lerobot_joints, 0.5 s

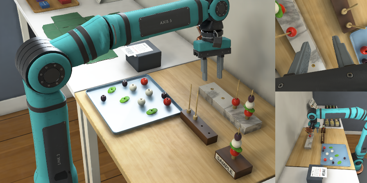R joints -5 -4 95 -14 93 -74, 603 -10 158, -5 -25 -97, -98 20 -1, 41. Camera -93 -864 834, 37 74 -57, 90 -44 0
{"j1.pos": -4.6, "j2.pos": -4.1, "j3.pos": 94.6, "j4.pos": -14.1, "j5.pos": 93.1, "j6.pos": -74.0, "grip.pos": 37}

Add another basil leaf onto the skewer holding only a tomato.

{"j1.pos": -5.8, "j2.pos": -11.8, "j3.pos": 105.9, "j4.pos": -3.4, "j5.pos": 91.1, "j6.pos": -33.5, "grip.pos": 37}
